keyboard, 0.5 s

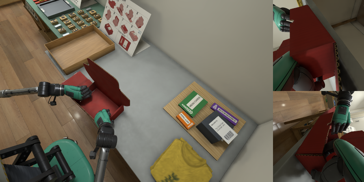R -113 699 257, 32 83 46, -78 -4 63, 20, tips 15 26 123, 23 62 125, 6 59 125, -10 41 62, -21 40 56. L -237 690 430, 58 41 70, -77 1 64, 0, tips 18 -36 107, 19 -50 108, 6 -45 62, -10 -43 56, -22 -42 51. Base. Camera 734, 4 85 52, 100 -4 0

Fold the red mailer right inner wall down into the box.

R> d2 r1 s1 i4 q3 j3 x17 thumb 0 7 -2 index 0 -6 -1 middle 0 -7 -2 little 0 0 -1
